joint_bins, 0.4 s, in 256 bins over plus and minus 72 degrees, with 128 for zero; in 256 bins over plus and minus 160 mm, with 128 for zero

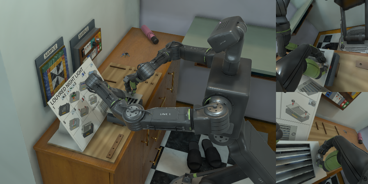R joints 74 29 -80 109 40 -113 108, 495 -138 95, 4 -2 -100, 76 -65 5, 21, tips 15 29 124, 23 64 125, 6 65 125, -10 42 56, -22 42 51. L joints 79 8 -72 48 110 -101 -97, 505 25 100, -3 -3 -100, 76 65 -4, 16, tips 18 -33 123, 23 -63 125, 7 -64 125, -10 -41 58, -22 -40 53. Torso joints 355. Base. Camera 60 1225 1181, 22 -76 -61, -96 -29 2

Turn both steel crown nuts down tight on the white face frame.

128 128 128 128 128 127 129 80 128 126 128 128 130 128 128 129 128 128 126 134 128 126 133 128 128 128 128 128 128 128 63 127 130 128 128 127 128 128 127 128 128 128 128 128 128 128 128 128 128 128
